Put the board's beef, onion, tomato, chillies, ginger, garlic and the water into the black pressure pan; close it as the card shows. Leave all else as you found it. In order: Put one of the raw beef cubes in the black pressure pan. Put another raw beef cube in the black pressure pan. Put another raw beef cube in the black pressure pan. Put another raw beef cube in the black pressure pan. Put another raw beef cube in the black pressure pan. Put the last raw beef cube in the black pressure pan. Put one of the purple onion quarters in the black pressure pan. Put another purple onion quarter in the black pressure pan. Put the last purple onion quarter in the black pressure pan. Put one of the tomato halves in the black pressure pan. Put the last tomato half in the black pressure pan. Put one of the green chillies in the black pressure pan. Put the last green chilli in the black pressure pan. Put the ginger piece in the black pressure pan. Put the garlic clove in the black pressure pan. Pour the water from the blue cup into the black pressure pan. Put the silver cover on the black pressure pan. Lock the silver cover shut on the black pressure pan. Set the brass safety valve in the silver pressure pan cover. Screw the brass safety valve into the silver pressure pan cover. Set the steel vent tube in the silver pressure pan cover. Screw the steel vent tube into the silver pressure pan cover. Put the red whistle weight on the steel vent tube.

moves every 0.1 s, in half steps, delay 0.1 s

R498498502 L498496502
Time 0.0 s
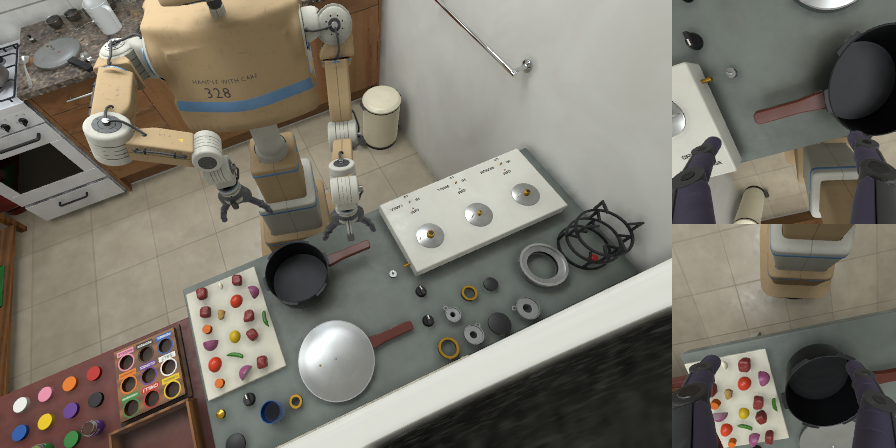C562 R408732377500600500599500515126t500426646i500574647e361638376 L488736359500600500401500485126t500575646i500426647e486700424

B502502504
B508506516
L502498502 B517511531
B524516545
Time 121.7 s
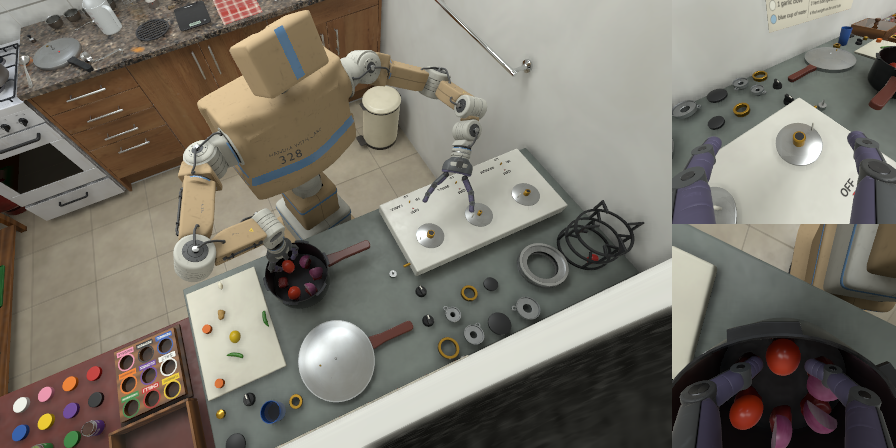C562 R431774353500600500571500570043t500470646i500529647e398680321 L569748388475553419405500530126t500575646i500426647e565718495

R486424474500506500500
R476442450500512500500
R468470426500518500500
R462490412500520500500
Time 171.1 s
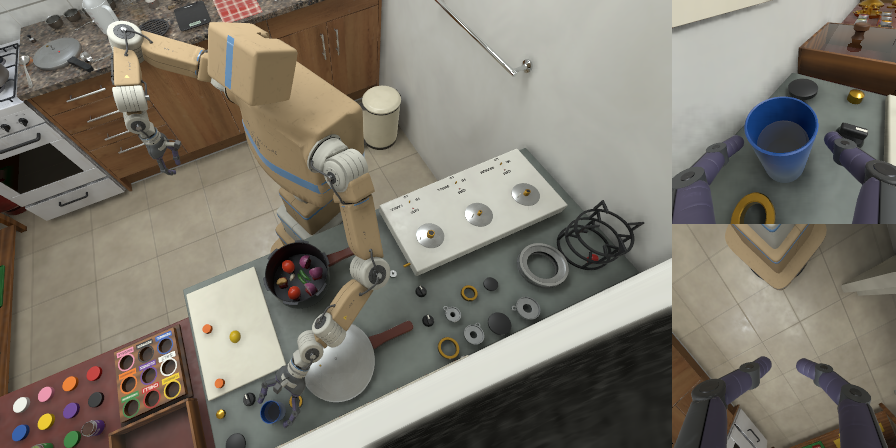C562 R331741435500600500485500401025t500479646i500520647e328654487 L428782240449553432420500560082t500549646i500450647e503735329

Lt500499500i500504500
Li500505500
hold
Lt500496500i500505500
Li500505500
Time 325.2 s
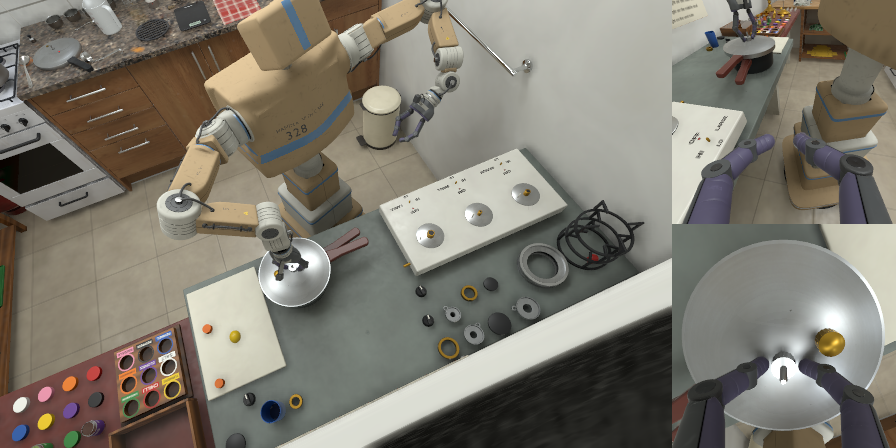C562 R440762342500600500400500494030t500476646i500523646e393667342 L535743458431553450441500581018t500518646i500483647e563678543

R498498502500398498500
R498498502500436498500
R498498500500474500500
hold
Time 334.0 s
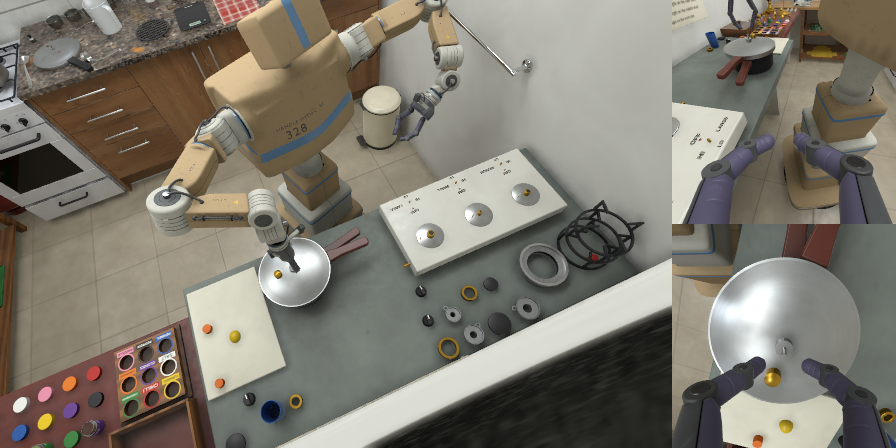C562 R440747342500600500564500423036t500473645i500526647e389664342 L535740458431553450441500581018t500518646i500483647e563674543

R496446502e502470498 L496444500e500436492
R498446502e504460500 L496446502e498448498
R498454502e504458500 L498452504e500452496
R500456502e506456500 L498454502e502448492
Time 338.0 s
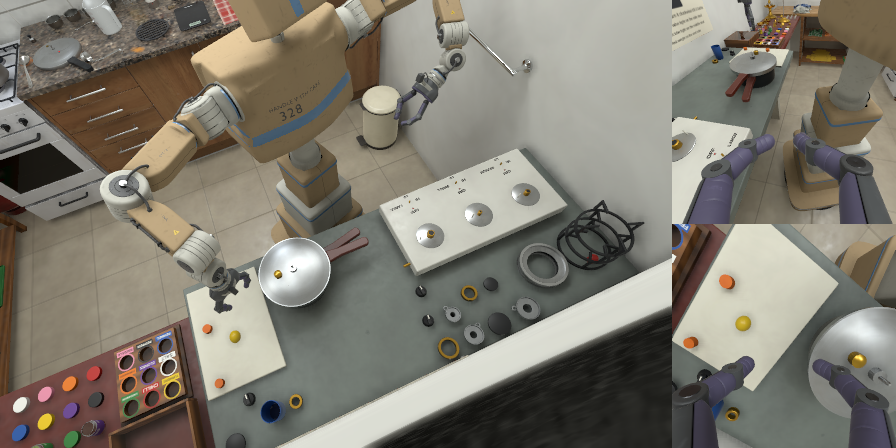C562 R405741314496600502554501584060t500461646i500538647e371652346 L535723458431553450441500581018t500518646i500483647e564652541

B501501502
B505504510
B511509522
B517515536
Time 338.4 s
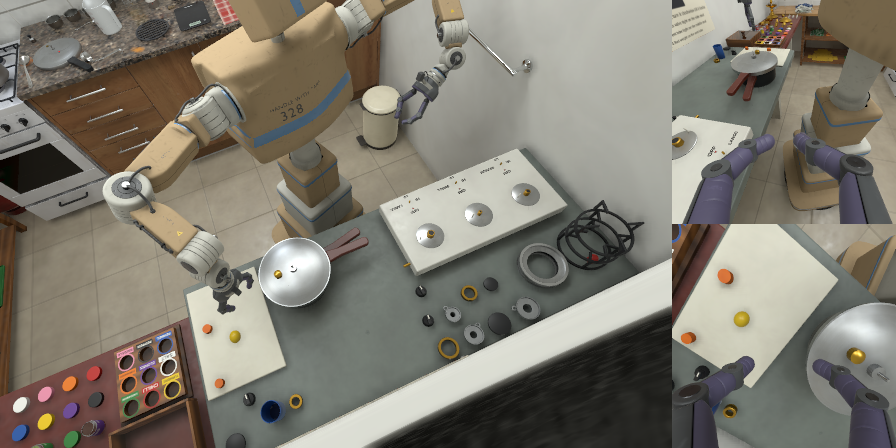C562 R412741312497600502552500586060t500461646i500538647e378652343 L537722461433553448439500579018t500518646i500483647e564652544

B523520548
B528524558
B532528566
B534530572
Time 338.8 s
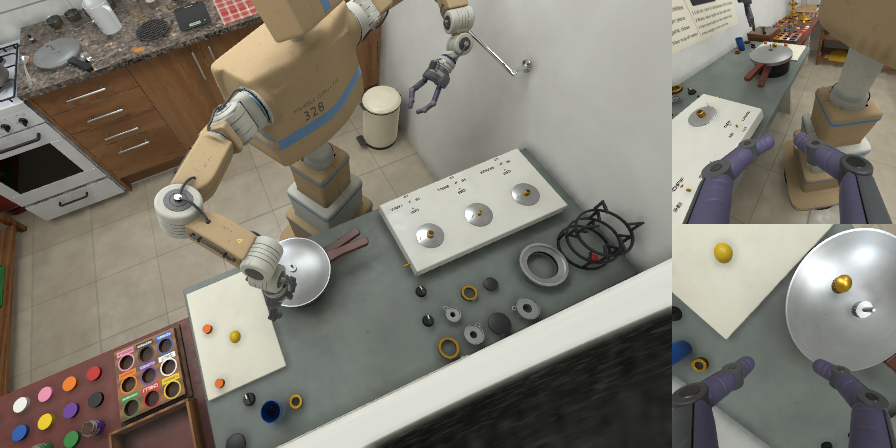C562 R454741308496600501537500593060t500461646i500538647e414652332 L553723475442553438427500568018t500518646i500483647e564652562

B535532576
B535532575
B534531574
B532528568
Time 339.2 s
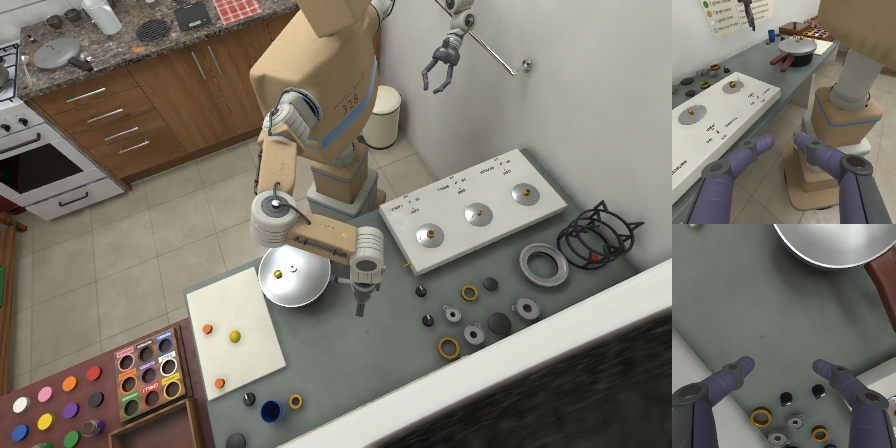C562 R509741314496600500515500599060t500461646i500538647e464652328 L568723498458553426413500550018t500518646i500483647e559653585

B530527563
B525523553
B520517542
B514511529
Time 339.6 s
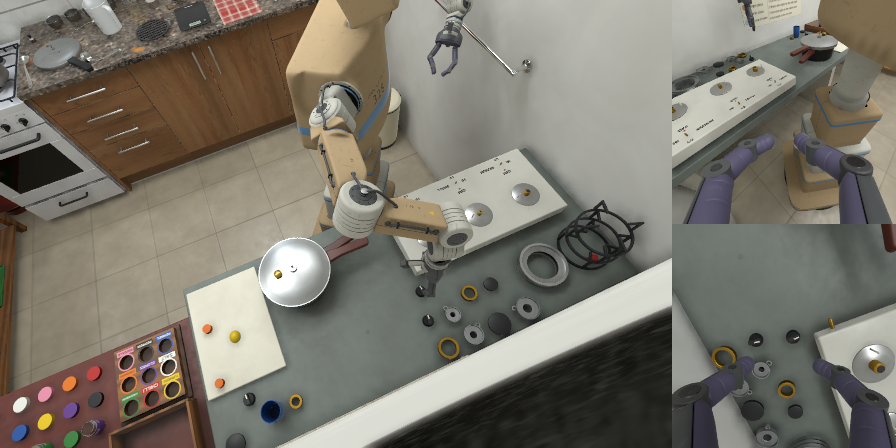C562 R548741326496600499498501600060t500461646i500538647e501652332 L576723517470553420406500535018t500518646i500483647e553653602

B508506515
B504503507
B506501510
B513500521
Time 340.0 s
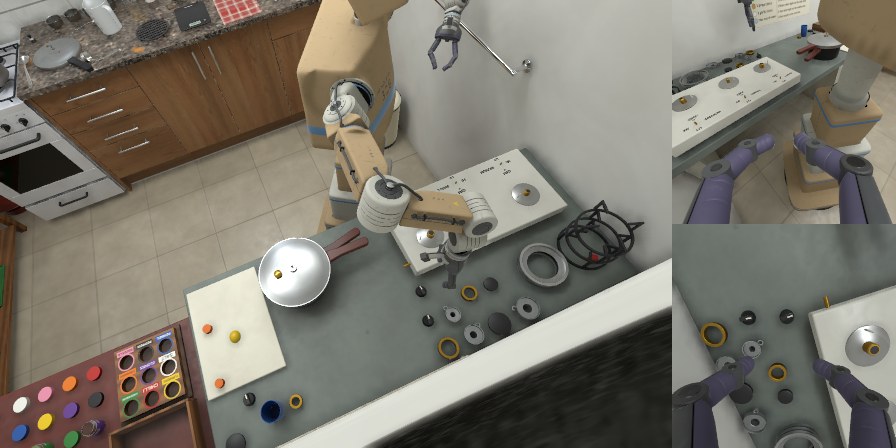C562 R556741328496600499494500600060t500461646i500538647e510652333 L576722521474553419405500531018t500518646i500483647e551653605

B520501531
B527502541
B532503550
B538503558
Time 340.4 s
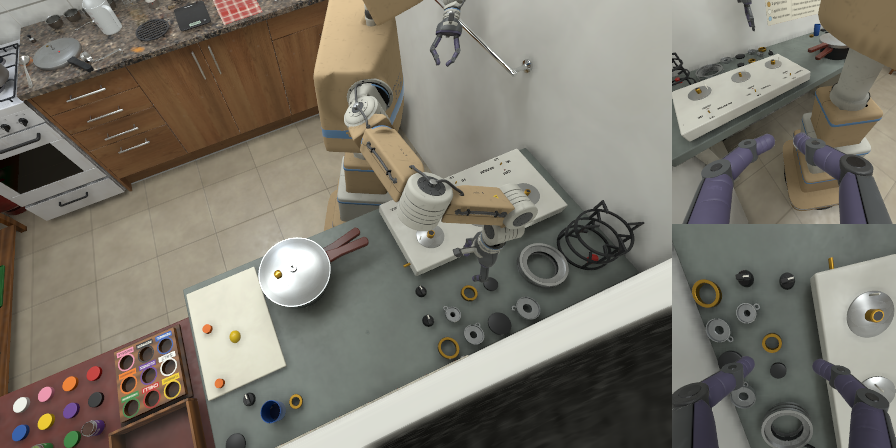C562 R585741335496600499482500598060t500461646i500538647e538652335 L582723529484553417402500519018t500518646i500483647e546652609

B541504563
B542504566
B544505569
B545505569
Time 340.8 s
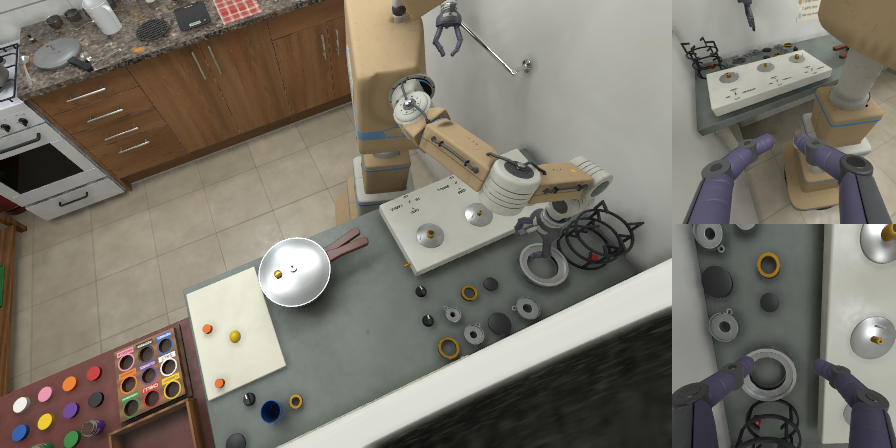C562 R628741353496600498464500593060t500461646i500538647e583652344 L587722542500553415400500500018t500518646i500483647e537652614

B543504566
B539504561
B535504555
B531503547
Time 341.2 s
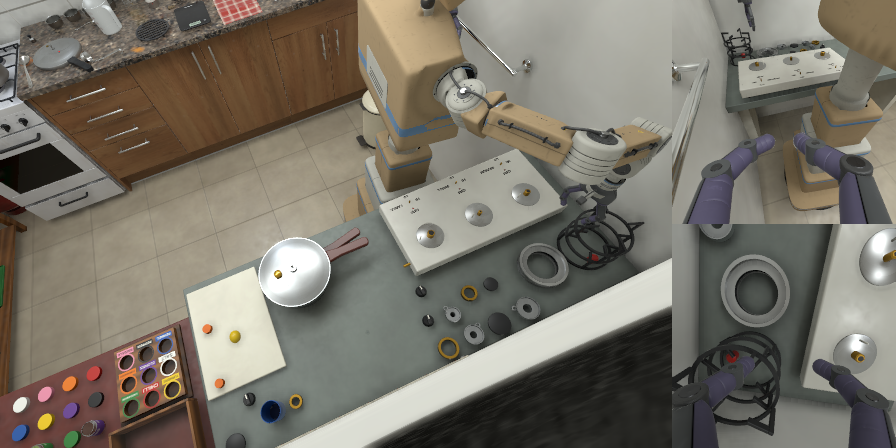C562 R666741378497600497447500585060t500461646i500538647e622652360 L590723557516553417402500481018t500518646i500483647e527653618

B525502539
B518501529
B511500517
B505500507
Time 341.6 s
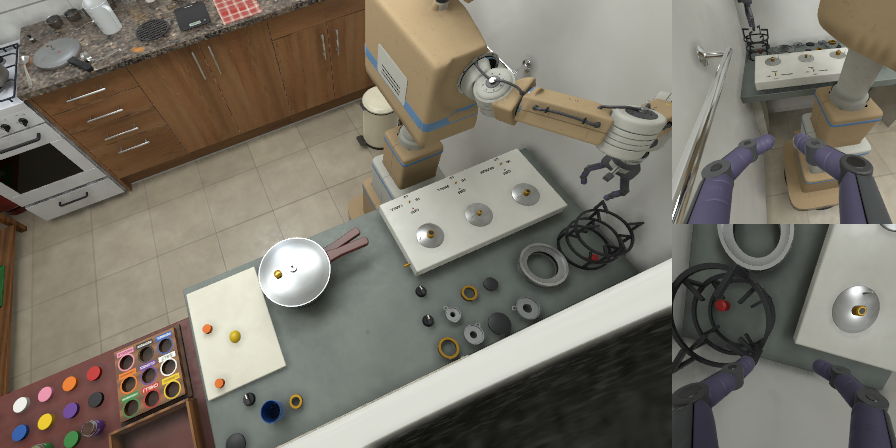C562 R682741393497600497439501580060t500461646i500538647e640652370 L590723564523553418404500472018t500518646i500483647e522653618

hold
hold
hold
hold
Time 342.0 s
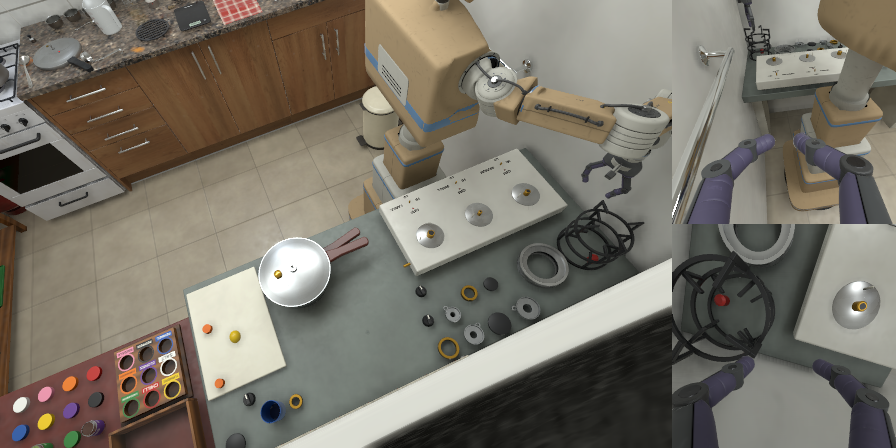C562 R682741393497600497439500579060t500461646i500538647e641652371 L590722564524553418404500472018t500518646i500483647e522652619

R502498492
R504498478
R510498460
R518498442
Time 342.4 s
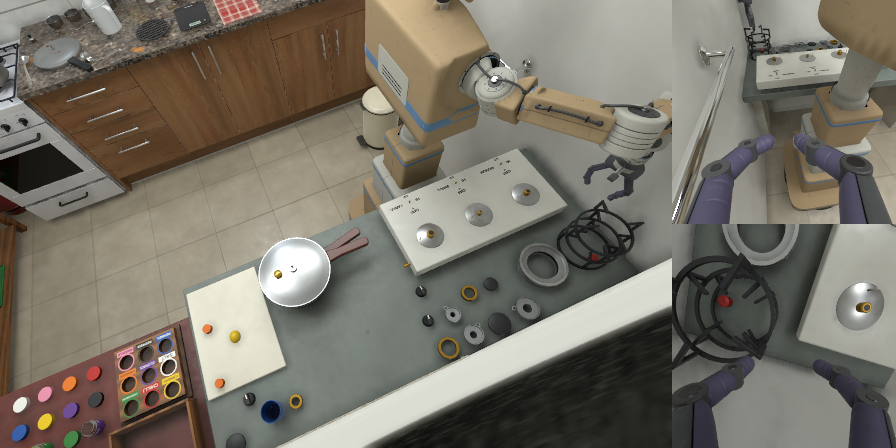C562 R684741389497600497439500579060t500461646i500538647e640652370 L590723564524553418404500472018t500518646i500483647e522652619

R524498426
R526498418
R524498422500502500500
R520498434
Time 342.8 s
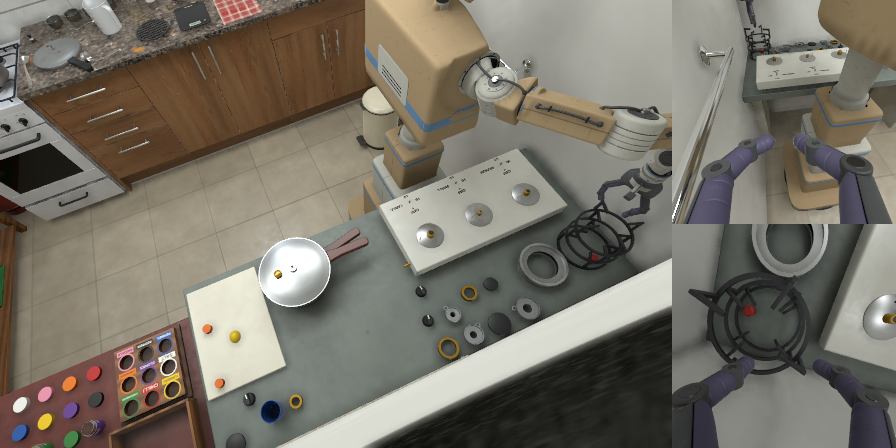C562 R690741372496600498440499580060t500461646i500538647e641653371 L590723564524553418404500472018t500518646i500483647e522652619

R514498456
R508498474
R502496488
hold
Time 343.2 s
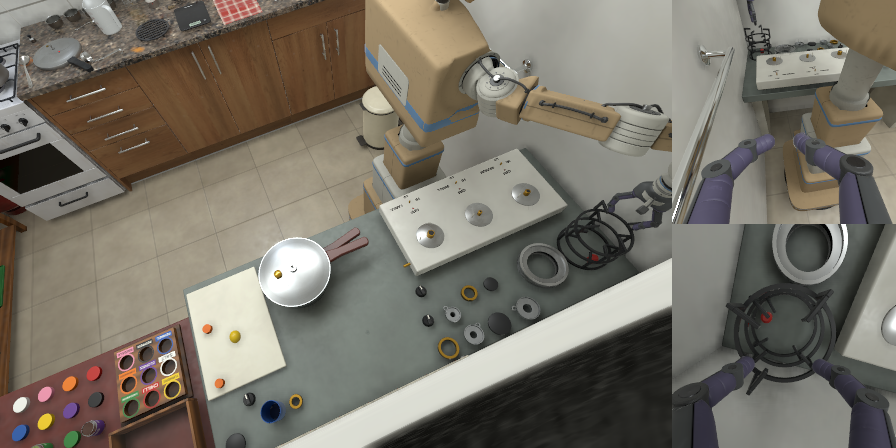C562 R692742365496600498440499580060t500461646i500538647e643654374 L590723564524553418404500472018t500518646i500483647e522652619

hold
hold
hold
hold
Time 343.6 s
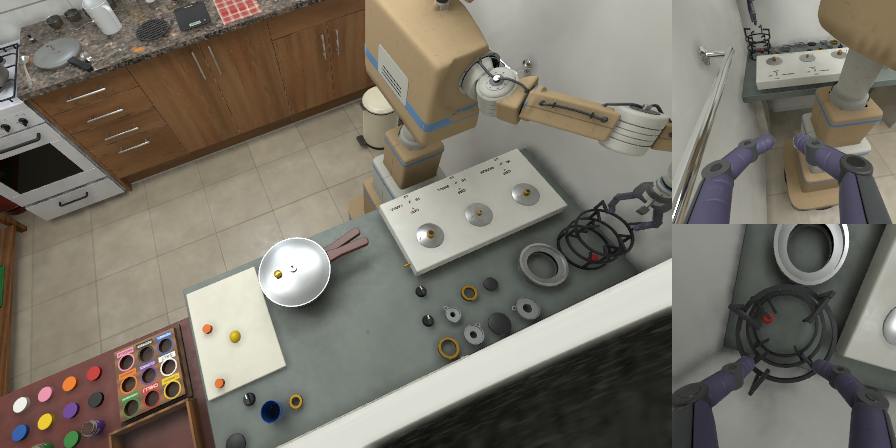C562 R692741365497600498440500580060t500461646i500538647e643654374 L590723564524553418404500472018t500518646i500483647e522652619

R498498502
hold
R496498502
hold
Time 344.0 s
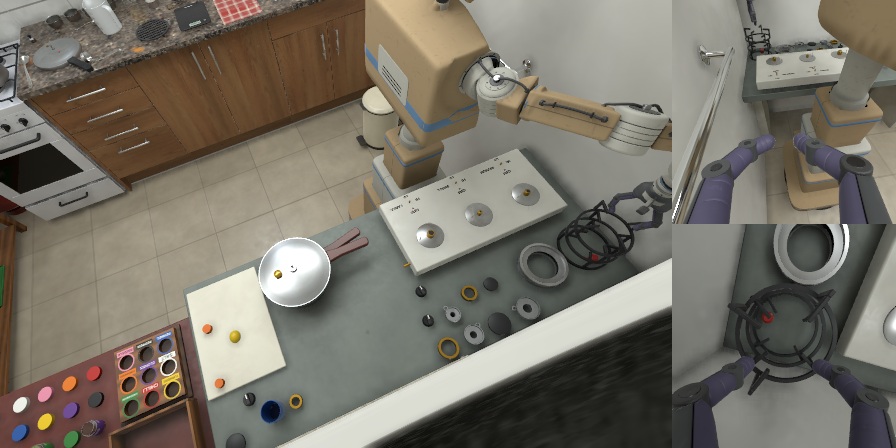C562 R692742365497600498440500580060t500461646i500538647e643654374 L590723564524553418404500472018t500518646i500483647e522652619

hold
hold
hold
R492496498500492496500
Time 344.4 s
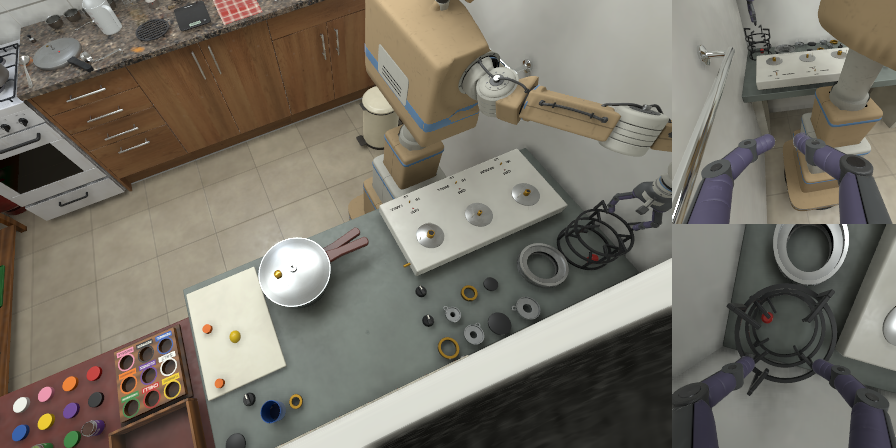C562 R692742365497600498440500580060t500461646i500538647e643654374 L590723564524553418404500472018t500518646i500483647e522652619

R486500498500484492500e472510464
R486514498502482490500e470520462
R488532498500484492500e482526478
R494548500500488498500
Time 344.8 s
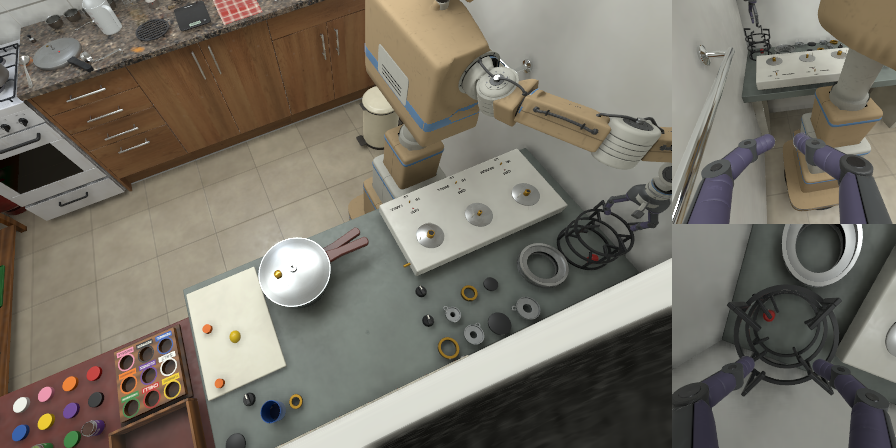C562 R690745365503600498431503572060t500461646i500538647e638658366 L590722564524553418404500472018t500518646i500483647e522652619

R498558500500492502500
R502560500
R500560500500500500500e514538516
R498560498e514542516
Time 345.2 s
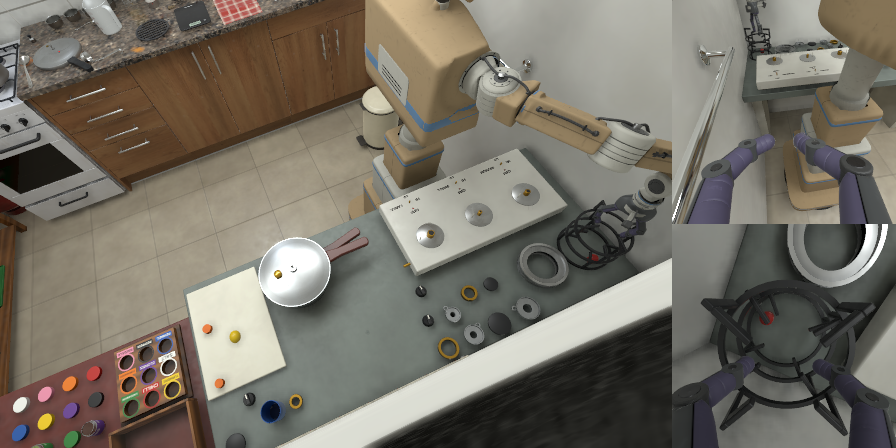C562 R691759365501600498428502570060t500461646i500538647e641664370 L590723564524553418404500472018t500518646i500483647e522652619

R496560498500500500500e516542522 Le500500498
R498560502
R498560502502498500500
R498554500502500500500
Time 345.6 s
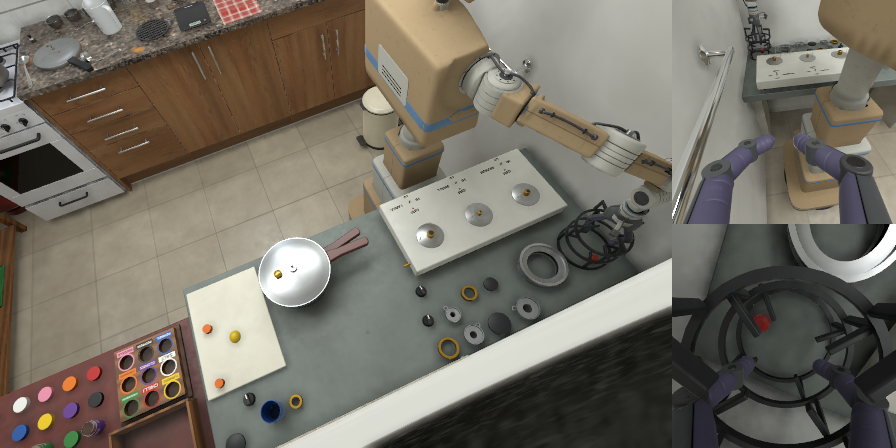C562 R690773365500600499428501569060t500461646i500538647e644673374 L590723564524553418404500472018t500518646i500483647e522653619

R498548500502502502500
R498542500502506502500
R500538500502510500500
R500532502500516500500
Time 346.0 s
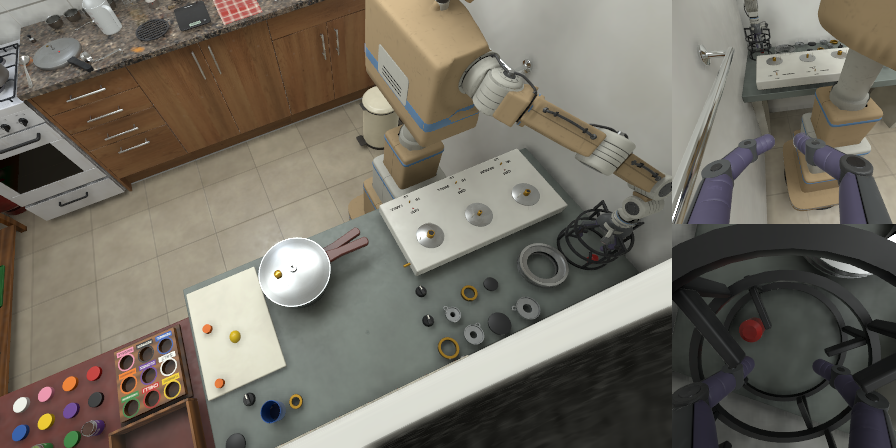C562 R691783365499600500431499572060t500461646i500538647e646682381 L590723564524553418404500472018t500518646i500483647e522653619

R498524504498520498500
R498520504498520498500
R498516502498518498500t500494500i500506500
R498508502t500482500i500518500
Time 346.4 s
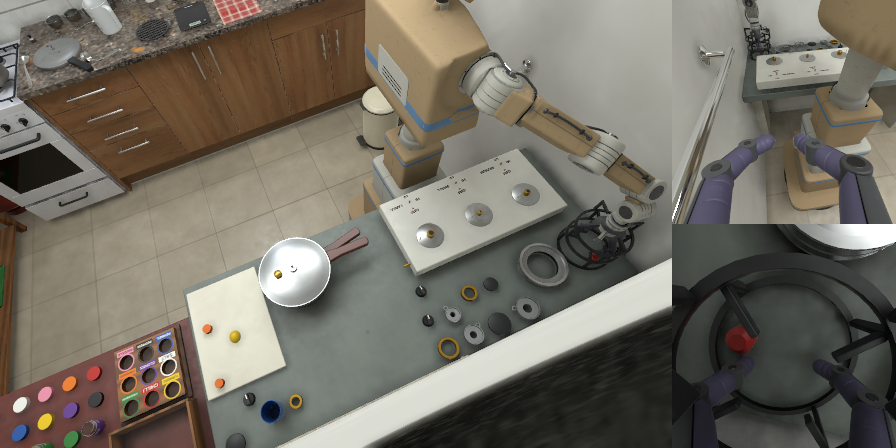C562 R691789365499600499442500582062t500460646i500539647e647688386 L590723564524553418404500472018t500518646i500483647e522653619

R498500502500504500500t500471500i500529500
R498496500t500470500i500529500
Rt500481500i500521499
hold
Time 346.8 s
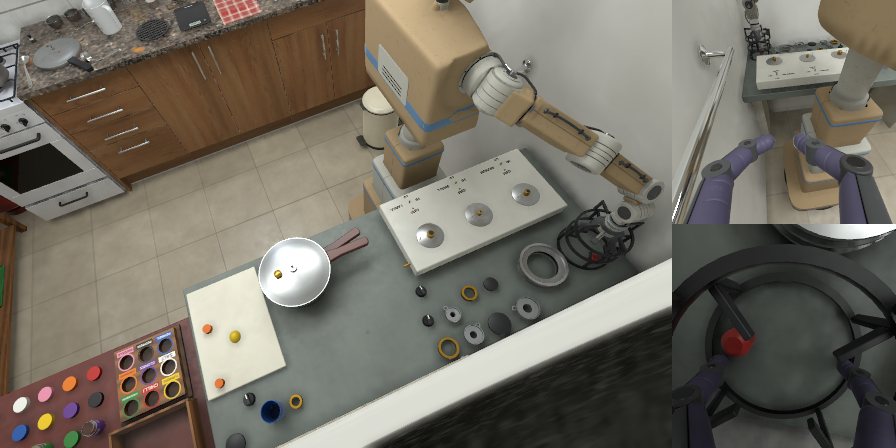C562 R691789366499600499444500583126t500427646i500571647e647689387 L590723564524553418404500472018t500518646i500483647e522653619

hold
hold
hold
hold
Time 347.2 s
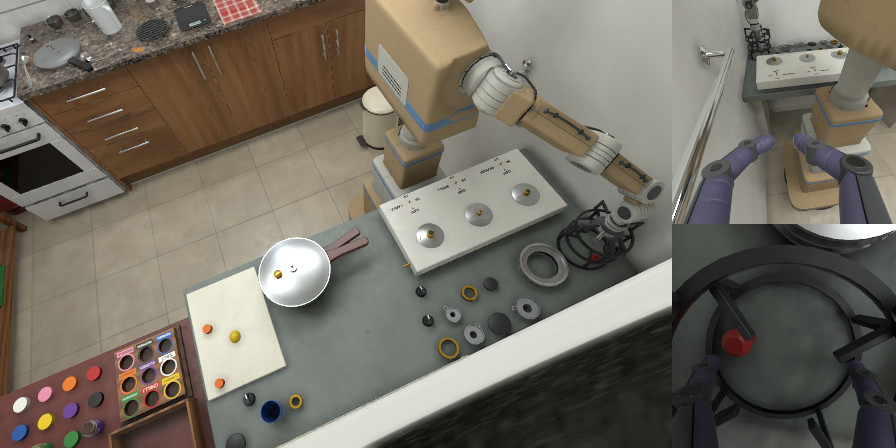C562 R691789366499600499444500583126t500425646i500574646e647689387 L590723564524553418404500472018t500518646i500483647e522653619

hold
hold
R494496500500504502500
R492496498498510504500
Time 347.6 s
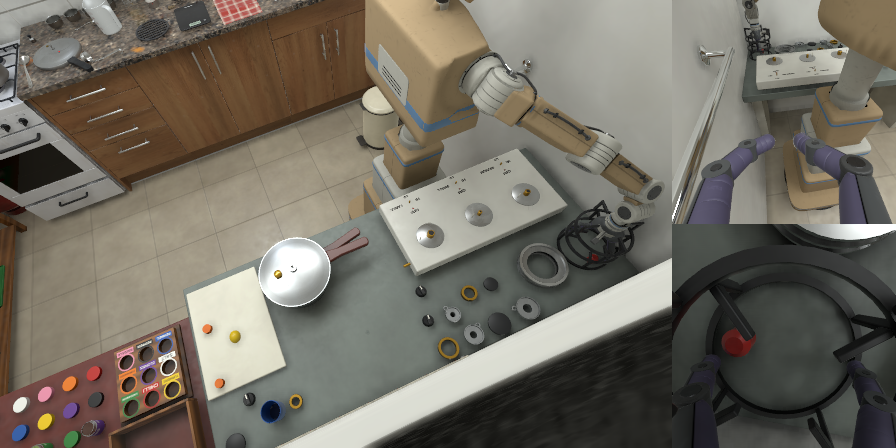C562 R691789365499600499445500583126t500425646i500574646e647689387 L590723564524553418404500472018t500518646i500483647e522653619

R492496500498514504500
R490496498498518506500
R488496498500518506500
R490494498500516506500
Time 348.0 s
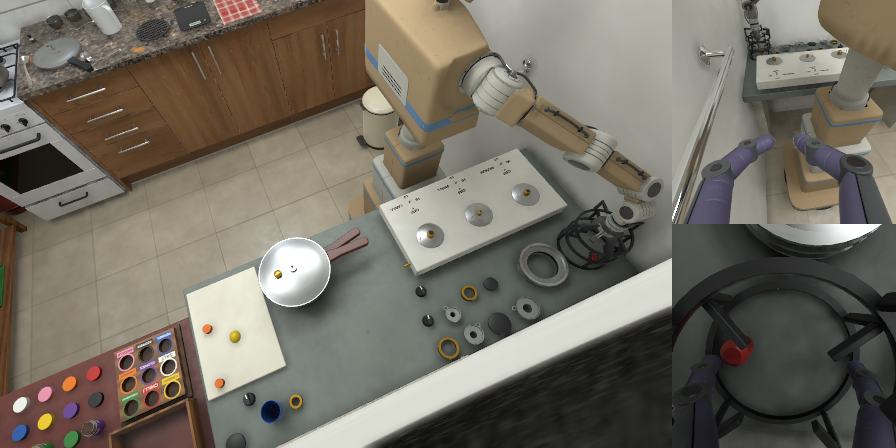C562 R689789365494600499455498589126t500425646i500574646e648693391 L590723564524553418404500472018t500518646i500483647e522653619

R490494496498516506500
R492496498498512504500
R494496500500506502500
hold
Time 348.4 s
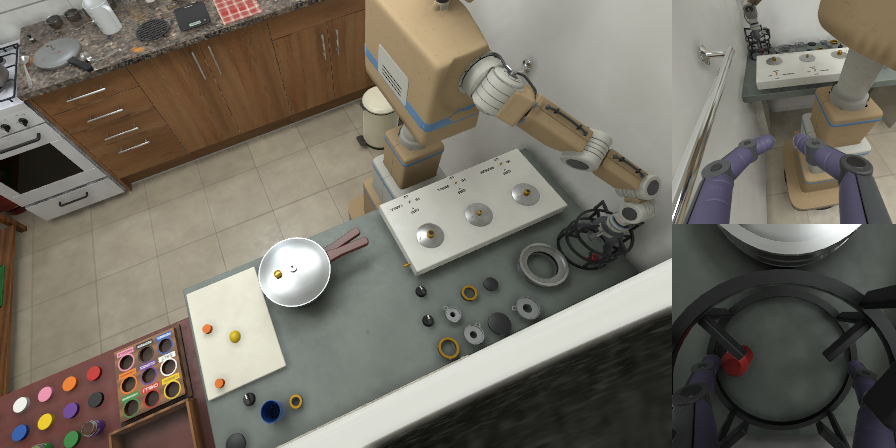C562 R688789364491600499463498593126t500425646i500574646e647694393 L590723564524553418404500472018t500518646i500483647e522653619

hold
Rt500506500i500494500
Rt500512500i500488500
Ri500488500
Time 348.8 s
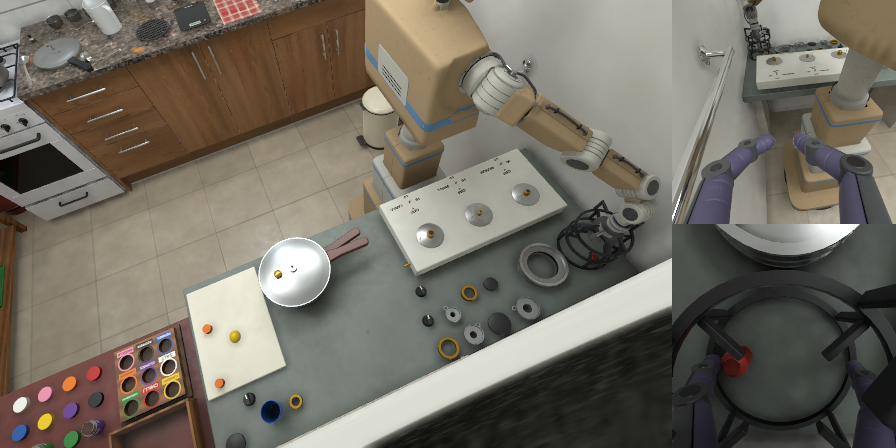C562 R688789364491600499463498593120t500431647i500568647e647694393 L590723564524553418404500472018t500518646i500483647e522653619

Rt500500499i500489500
Rt500492500i500489500
Rt500498500i500498500
Rt500508501i500493501
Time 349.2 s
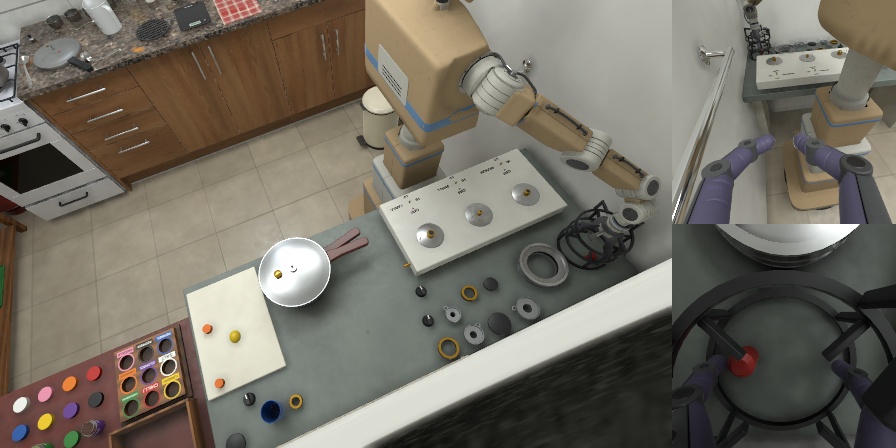C562 R688789364491600499463498593109t500430647i500556647e647694393 L590723564524553418404500472018t500518646i500483647e522653619

Rt500512500i500496500
Rt500512499i500496499
Rt500498499i500498499
Rt500501500i500495500
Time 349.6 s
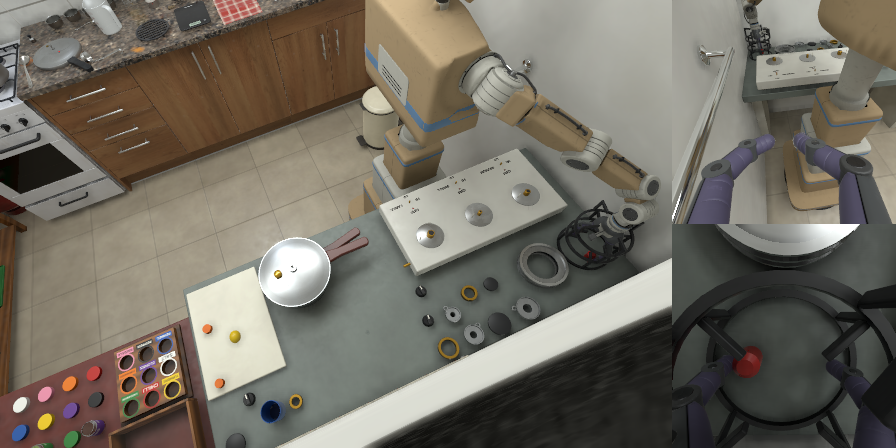C562 R688789364491600499463498593093t500442646i500552647e647694393 L590723564524553418404500472018t500518646i500483647e522653619

Rt500509501i500484500
Rt500517501i500477499
Rt500501499i500504500
Rt500499499
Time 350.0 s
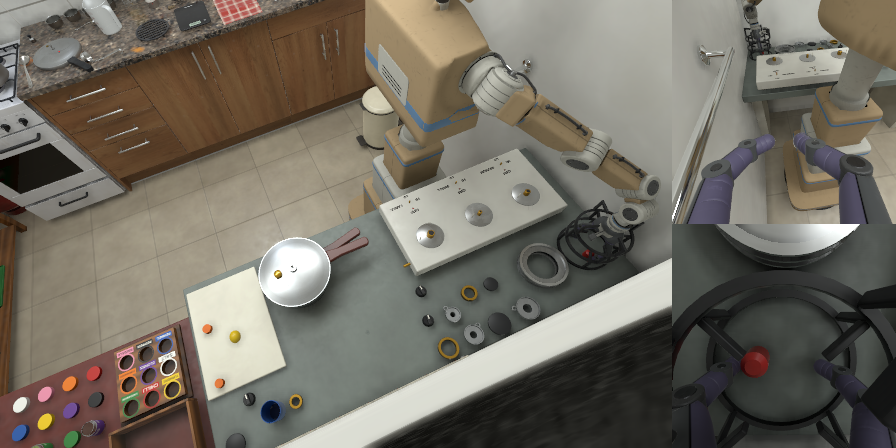C562 R688789364491600499463498593067t500452647i500536647e647694393 L590723564524553418404500472018t500518646i500483647e522653619

hold
hold
hold
hold
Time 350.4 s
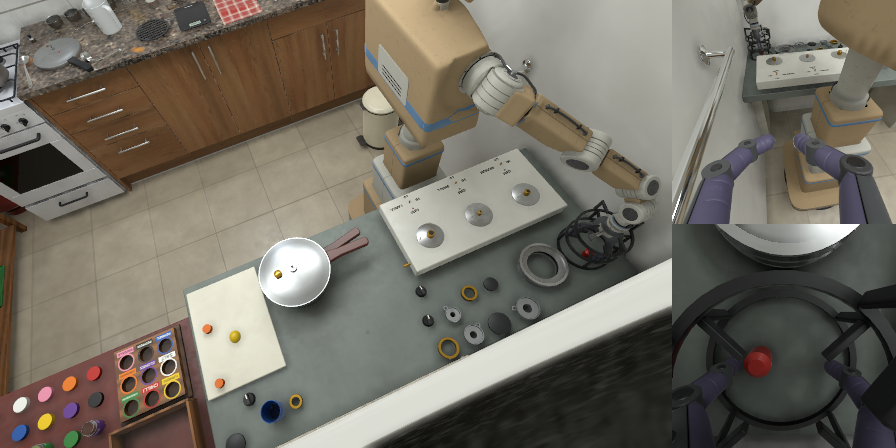C562 R688789364491600499463498593086t500448646i500550647e647694393 L590723564524553418404500472018t500518646i500483647e522653619

hold
R496500500498502496500t500504500i500498500
R494500502t500514500i500489500
R490502502498500496500e500488488
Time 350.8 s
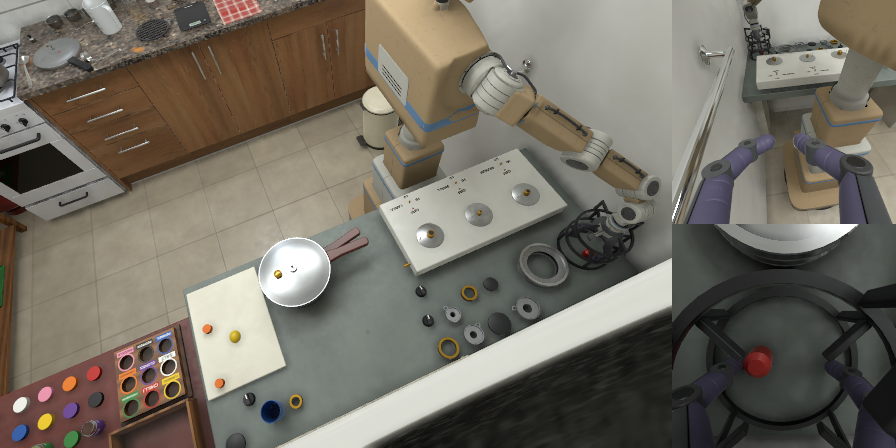C562 R688789364492600498464499593079t500453646i500548647e647694392 L590723564524553418404500472018t500518646i500483647e522653619

R492500502498500494500t500499500i500489500
R496496502498500496500t500491500i500489500
Rt500500499i500492499
Rt500510499i500487498
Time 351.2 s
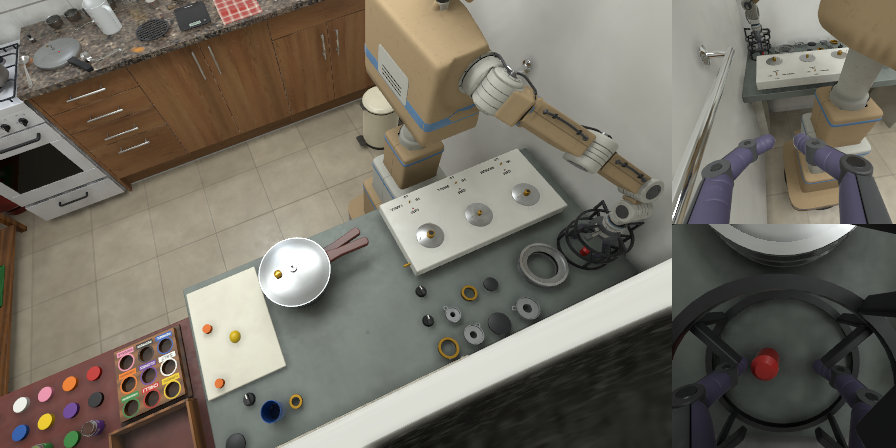C562 R688790365495600497464501593065t500453646i500535647e647691389 L590723564524553418404500472018t500518646i500483647e522652619

R496496502t500509500i500497500
Rt500501500i500498500
Rt500506500i500491499
Rt500511498i500485496
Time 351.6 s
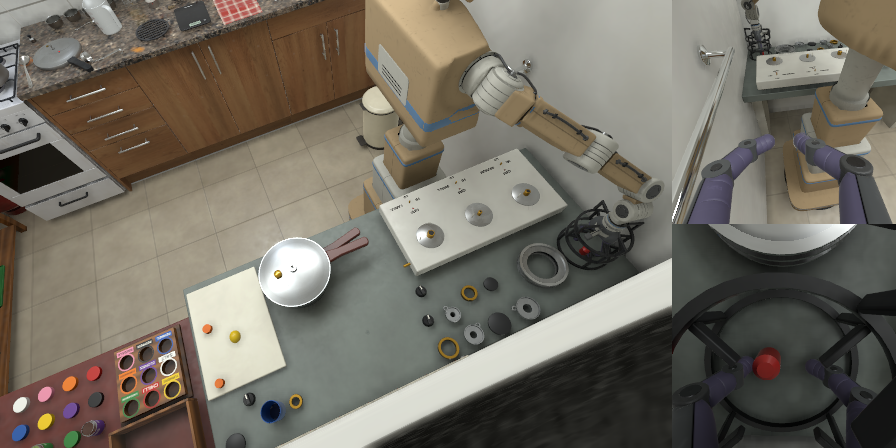C562 R688790365495600497464501593051t500461646i500529646e647691389 L590723564524553418404500472018t500518646i500483647e522652619

Rt500514497i500482495
Rt500502501i500509502
Rt500497502
Rt500495502
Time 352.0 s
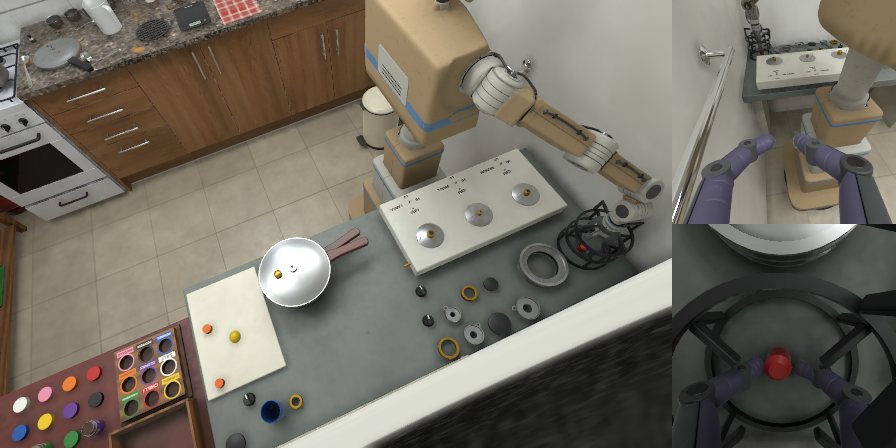C562 R688790365495600497464501593039t500469646i500525646e647691389 L590723564524553418404500472018t500518646i500483647e522652619

hold
hold
hold
hold
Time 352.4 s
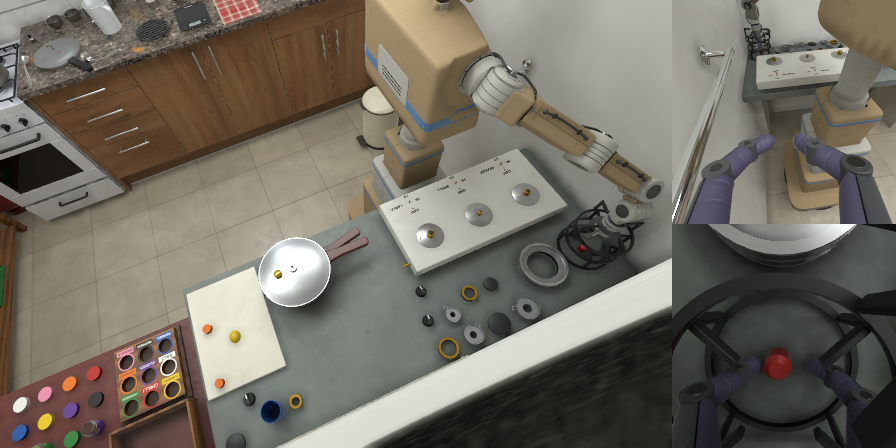C562 R688790365495600497464501593048t500467646i500531647e647691389 L590723564524553418404500472018t500518646i500483647e522652619

hold
hold
hold
hold
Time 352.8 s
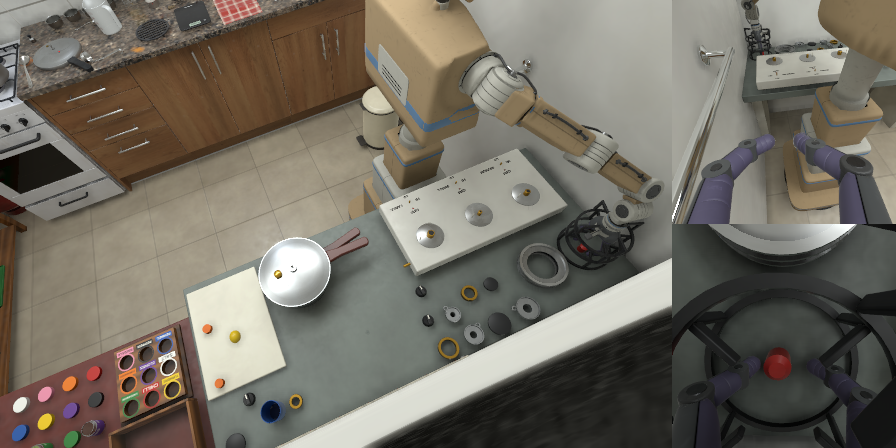C562 R688790365495600497464501593048t500467646i500531647e647691389 L590723564524553418404500472018t500518646i500483647e522652619

hold
hold
hold
hold
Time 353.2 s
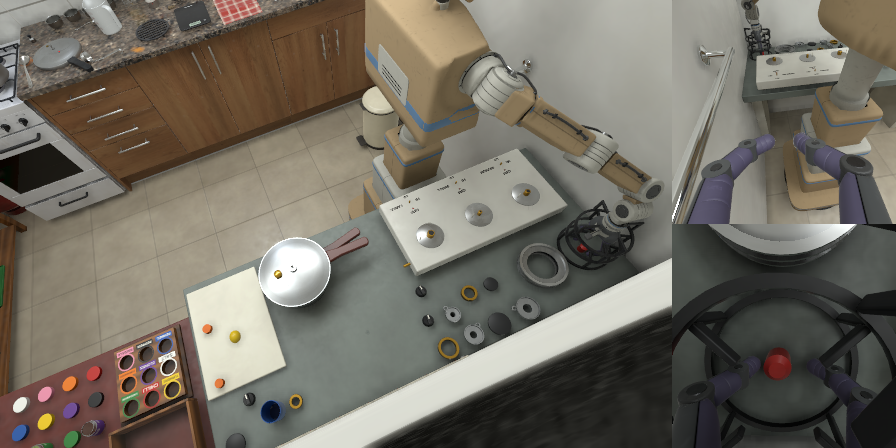C562 R688790365495600497464501593048t500467646i500531647e647691389 L590723564524553418404500472018t500518646i500483647e522652619

hold
hold
hold
hold
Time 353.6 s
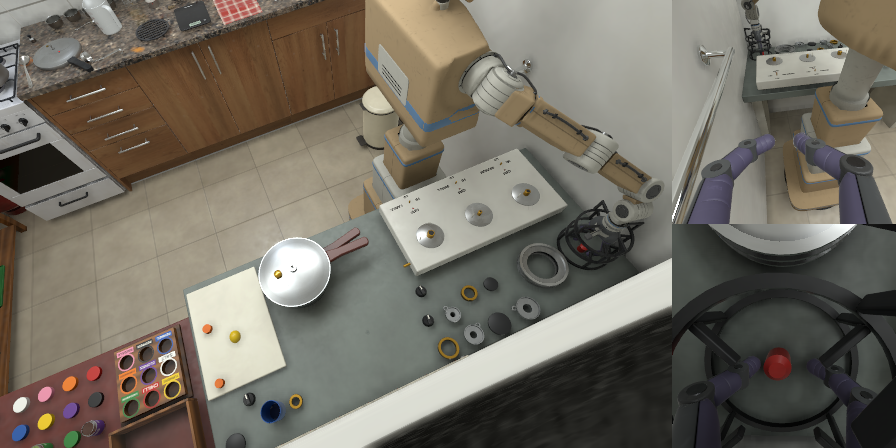C562 R688790365495600497464501593048t500467646i500532647e647691389 L590723564524553418404500472018t500518646i500483647e522652619

hold
hold
hold
hold
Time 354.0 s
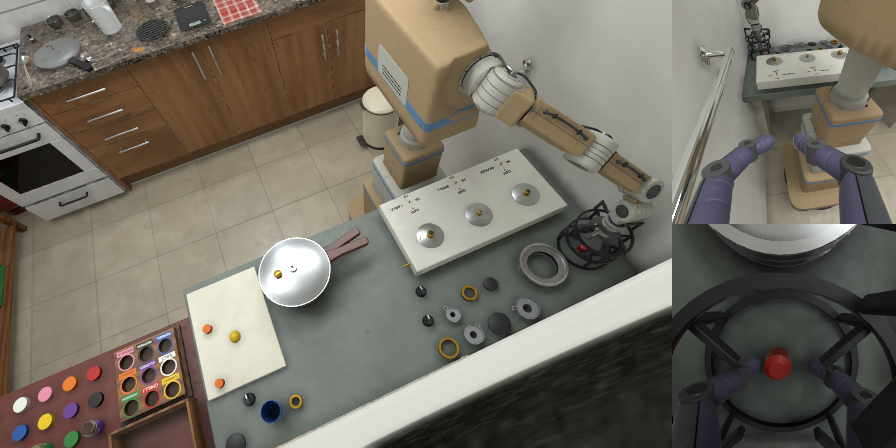C562 R688790365495600497464501593048t500467646i500532647e647691389 L590723564524553418404500472018t500518646i500483647e522652619

hold
hold
hold
R492498502500498498500
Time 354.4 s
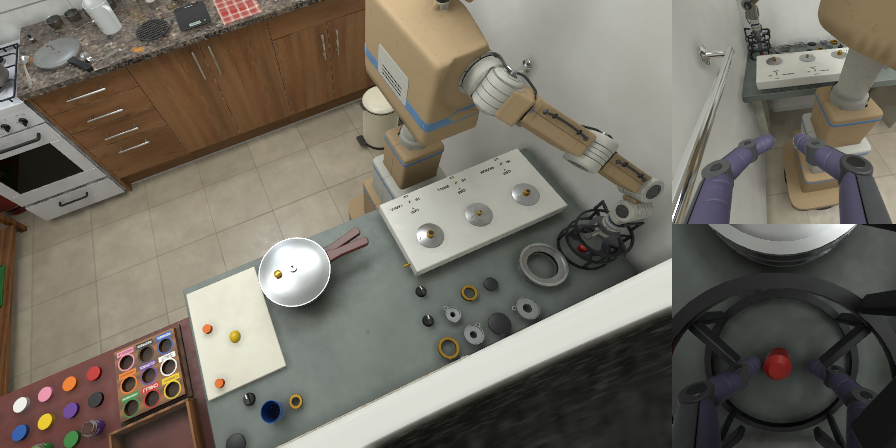C562 R688790365495600497464501593048t500467646i500531647e647691389 L590723564524553418404500472018t500518646i500483647e522652619

R492496502502498496500t500505500i500495500
hold
R496496500500500498500t500505500i500495500
Rt500506500i500495500
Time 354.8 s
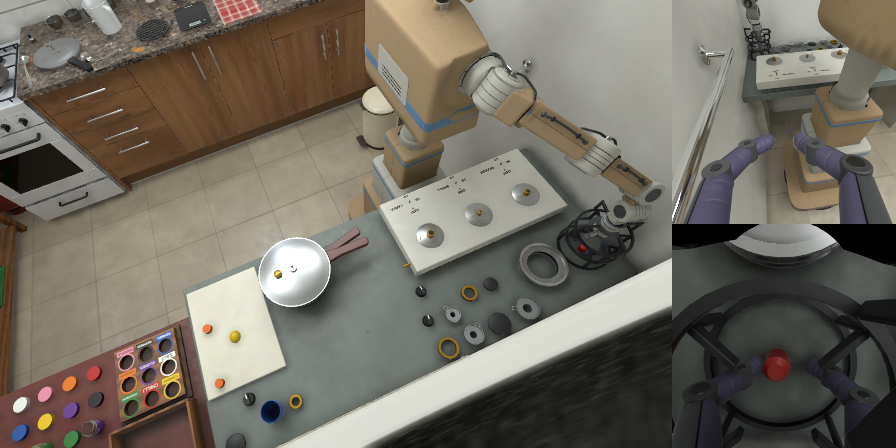C562 R687789365497600497463501593039t500472646i500527647e646689385 L590723564524553418404500472018t500518646i500483647e522652619

R496496502t500506500i500495500
Rt500506500i500495500
Rt500499500i500495500
Rt500498500i500495500
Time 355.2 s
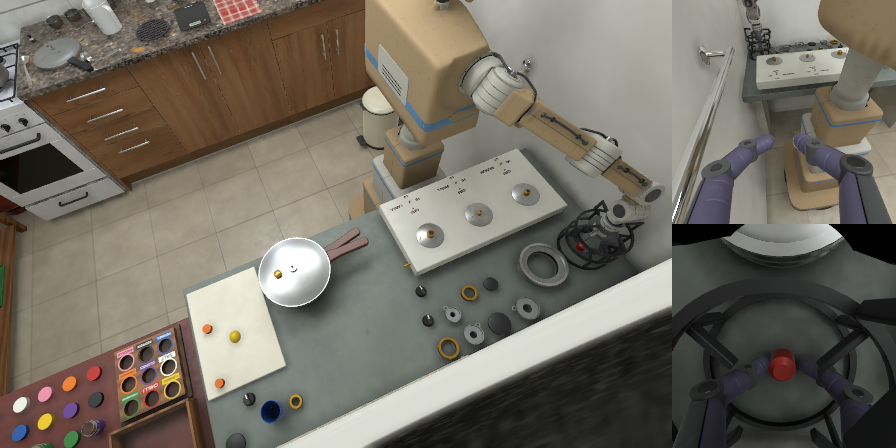C562 R687789365497600497463501593028t500477646i500522647e646689384 L590723564524553418404500472018t500518646i500483647e522652619

Ri500495500
Ri500494500
Ri500494500
Ri500494500
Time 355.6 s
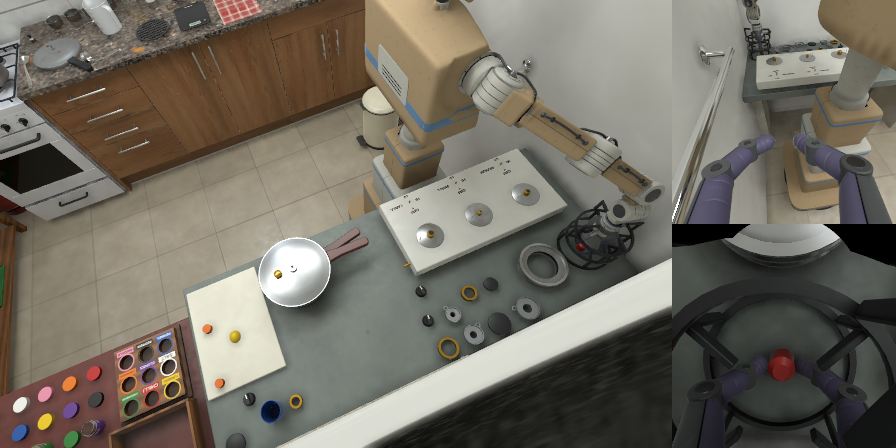C562 R687789365497600497463501593025t500475646i500516647e646689384 L590723564524553418404500472018t500518646i500483647e522652619

Rt500501499i500499499
Rt500507498i500493497
Rt500512496i500486493
Rt500515495i500481491
